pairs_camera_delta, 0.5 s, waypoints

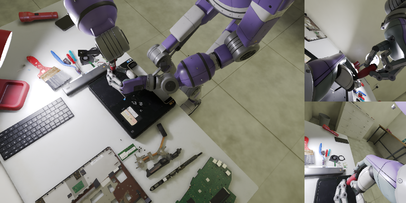R -139 -142 763, -8 48 87, -8 -88 48, 12, tips 16 35 123, 24 64 125, 6 61 124, -10 38 58. L -152 -115 813, -80 -56 24, 60 -67 45, 10, tips 16 -30 125, 21 -54 126, 4 -55 125, -9 -35 99. Base. Camera 788, 8 -45 -89

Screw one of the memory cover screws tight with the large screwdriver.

R: position x=-1 y=+3 z=+6 grip=-12 thumb thumb_x=+3 thumb_y=+29 thumb_z=-14 index index_x=-3 index_y=-19 index_z=-7 middle middle_x=+0 middle_y=-14 middle_z=-6 ring ring_x=+0 ring_y=+1 ring_z=+0 | L: rotation rx=+0.1 ry=-0.1 rz=+0.0 grip=+1 index index_x=+0 index_y=+0 index_z=+0 middle middle_x=+0 middle_y=+0 middle_z=+0 | base forward=+0 left=+0 turn_left=+0.0
